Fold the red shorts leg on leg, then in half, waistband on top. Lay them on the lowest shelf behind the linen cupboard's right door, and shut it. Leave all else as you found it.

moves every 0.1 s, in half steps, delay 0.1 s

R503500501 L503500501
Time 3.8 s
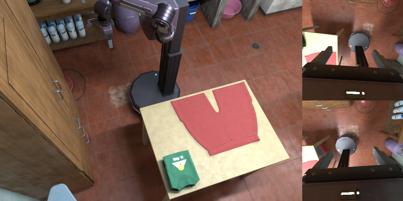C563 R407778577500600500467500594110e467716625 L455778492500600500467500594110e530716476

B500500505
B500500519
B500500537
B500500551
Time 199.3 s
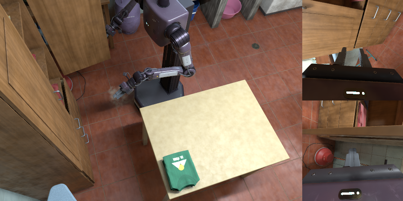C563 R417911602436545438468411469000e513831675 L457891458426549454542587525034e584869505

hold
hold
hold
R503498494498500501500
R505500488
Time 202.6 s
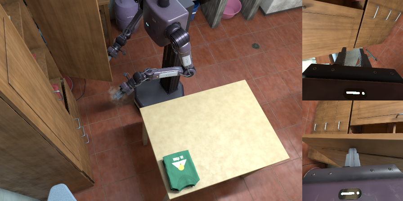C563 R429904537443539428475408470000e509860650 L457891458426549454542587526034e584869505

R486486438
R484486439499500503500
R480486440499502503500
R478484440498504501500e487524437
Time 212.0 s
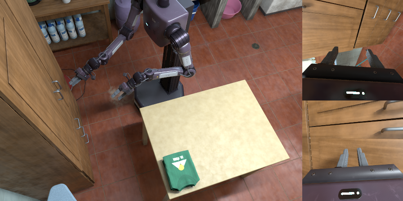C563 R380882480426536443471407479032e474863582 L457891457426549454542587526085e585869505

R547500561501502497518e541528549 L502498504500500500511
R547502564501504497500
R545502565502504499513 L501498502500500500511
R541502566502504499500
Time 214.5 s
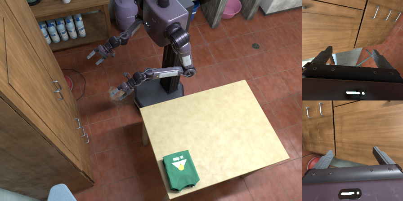C563 R410884530424543451463410478110e503870629 L457891458426549454542587525110e585869505

hold
hold
hold
hold
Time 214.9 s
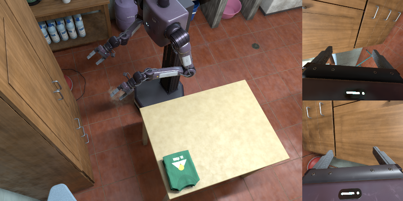C563 R410883530424543451463410478110e503870629 L457891458426549454542587525110e585869505

hold
hold
hold
hold
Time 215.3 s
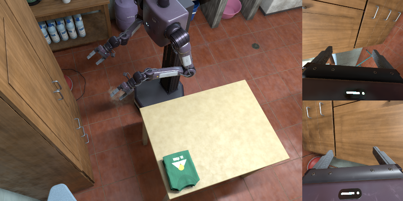C563 R410883530424543451463410478110e503870629 L457891458426549454542587525110e585869505

done
